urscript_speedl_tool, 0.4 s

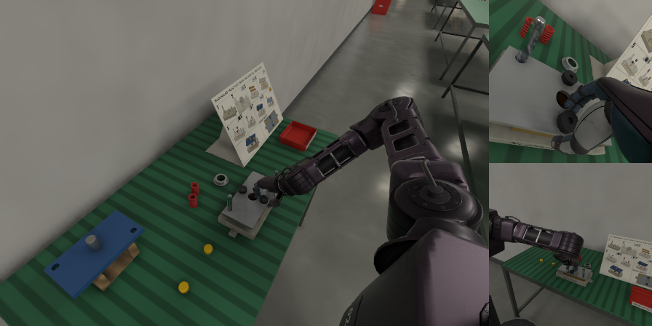R 97 628 485, -1 100 0, -63 -1 78, 42, tips 13 12 104, 20 66 106, 6 67 105, -9 34 55, -18 33 50. Base. Camera 1493, 4 69 72, 100 -5 0

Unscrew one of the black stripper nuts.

speedl(in_tool([0.000, 0.000, 0.000, 0.00, 0.00, 0.00]), a=5)
rq_move(180)
set_thumb([0.000, 0.029, -0.002])
set_index([-0.001, -0.024, -0.001])
set_middle([-0.001, -0.023, 0.000])
set_ring([0.000, 0.000, 0.000])
set_little([0.000, 0.000, 0.000])
set_base([0.000, 0.000, 0.000])
